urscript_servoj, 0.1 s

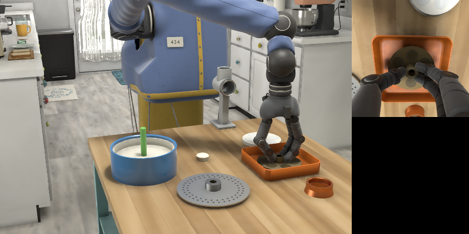R joints 111 7 -120 79 -66 25 71, 877 54 36, 1 2 -100, 0 100 2, 18, tips 0 -20 175, 15 20 177, -15 21 177. Torso joints 602. Camera 1964 -528 538, -92 24 -31, 26 97 -1
servoj([1.9351, 0.1307, -2.0886, 1.3723, -1.1547, 0.4306, 1.2464])
rq_move(224)
set_thumb([0.000, -0.020, 0.175])
set_index([0.015, 0.020, 0.177])
set_middle([-0.015, 0.021, 0.177])
set_torso([0.602])

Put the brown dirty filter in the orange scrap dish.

servoj([1.9351, 0.1297, -2.0884, 1.3697, -1.1550, 0.4323, 1.2453])
rq_move(248)
set_thumb([0.000, -0.013, 0.172])
set_index([0.015, 0.014, 0.175])
set_middle([-0.015, 0.015, 0.175])
